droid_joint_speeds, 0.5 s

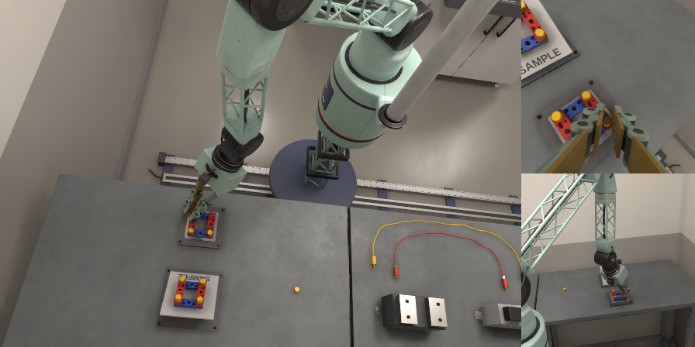R joints -44 53 131 0 -35 0, 555 508 66, 37 36 -86, 70 -72 0, 15. Torso joints 347. Base. Camera 443 903 1226, -7 -43 -90, -99 -8 12

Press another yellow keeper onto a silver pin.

[0.00, -0.03, 0.01, 0.00, 0.02, 0.00, 1.00, 0.001, 0.000, 0.000, 0.000]
